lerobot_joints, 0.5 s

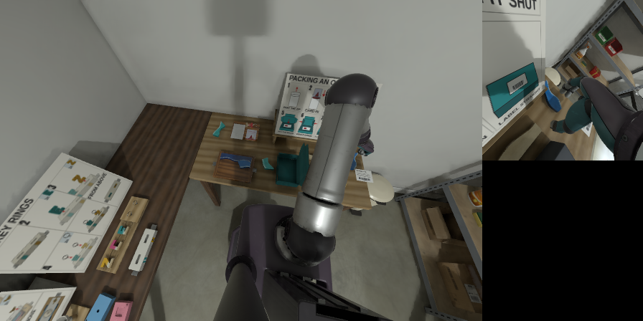R joints 6 56 -31 90 -20 16 75, 543 -334 917, 0 -1 -100, 25 -97 1, 63, tips 15 8 125, 24 86 125, 6 86 125, -10 40 66, -22 39 60. Torso joints 766. Base. Camera 7 164 1633, 47 8 -88, 18 -98 0
{"j1.pos": 5.9, "j2.pos": 56.5, "j3.pos": -30.8, "j4.pos": 89.8, "j5.pos": -20.3, "j6.pos": 16.3, "j7.pos": 74.8, "grip.pos": 66, "thumb_x.pos": 14.8, "thumb_y.pos": 7.7, "thumb_z.pos": 124.5, "index_x.pos": 24.1, "index_y.pos": 86.1, "index_z.pos": 124.9, "middle_x.pos": 6.2, "middle_y.pos": 85.7, "middle_z.pos": 125.0, "ring_x.pos": -9.6, "ring_y.pos": 39.9, "ring_z.pos": 65.5, "little_x.pos": -21.5, "little_y.pos": 38.6, "little_z.pos": 59.6, "t1.pos": 765.6, "forward.pos": 0.0, "left.pos": 0.0, "turn_left.pos": 0.0}

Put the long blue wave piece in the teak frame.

{"j1.pos": 12.9, "j2.pos": 69.3, "j3.pos": -29.6, "j4.pos": 77.1, "j5.pos": -16.2, "j6.pos": 18.3, "j7.pos": 77.2, "grip.pos": 66, "thumb_x.pos": 14.8, "thumb_y.pos": 7.6, "thumb_z.pos": 124.5, "index_x.pos": 24.1, "index_y.pos": 86.3, "index_z.pos": 124.9, "middle_x.pos": 6.1, "middle_y.pos": 85.5, "middle_z.pos": 125.0, "ring_x.pos": -9.6, "ring_y.pos": 39.9, "ring_z.pos": 65.6, "little_x.pos": -21.0, "little_y.pos": 39.3, "little_z.pos": 59.2, "t1.pos": 765.6, "forward.pos": 0.0, "left.pos": 0.0, "turn_left.pos": 0.0}
